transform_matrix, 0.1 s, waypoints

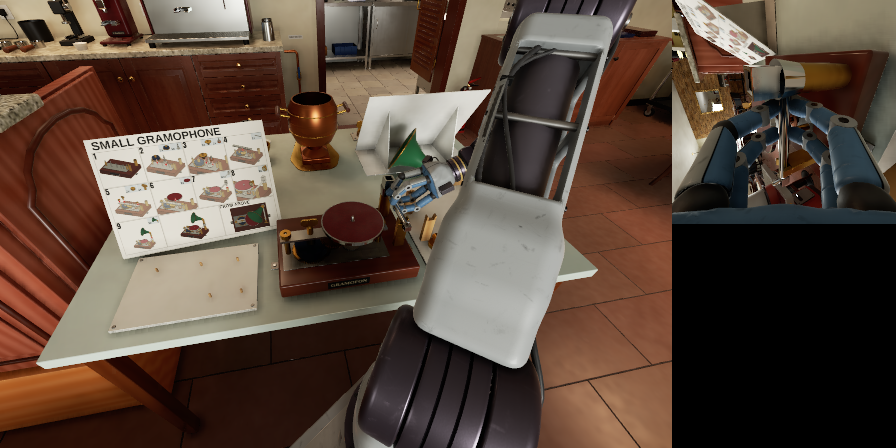R 644 -358 121, 47 75 -46, -20 -42 -89, 7, tips 19 -10 145, 18 13 146, -18 11 146, -18 -12 146. Base. Head -41 42. Camera 298 136 569, 56 -48 -67, -65 -76 0
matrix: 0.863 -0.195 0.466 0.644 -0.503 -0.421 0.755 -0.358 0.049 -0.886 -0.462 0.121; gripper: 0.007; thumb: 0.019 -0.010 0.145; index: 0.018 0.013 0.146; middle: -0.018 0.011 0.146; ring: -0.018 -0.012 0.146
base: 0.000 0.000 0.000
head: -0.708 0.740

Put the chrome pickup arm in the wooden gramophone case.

matrix: 0.862 -0.197 0.468 0.643 -0.505 -0.423 0.753 -0.361 0.050 -0.885 -0.463 0.121; gripper: 0.008; thumb: 0.019 -0.011 0.145; index: 0.018 0.013 0.145; middle: -0.018 0.011 0.145; ring: -0.018 -0.013 0.146
base: 0.000 0.001 0.000
head: -0.705 0.741
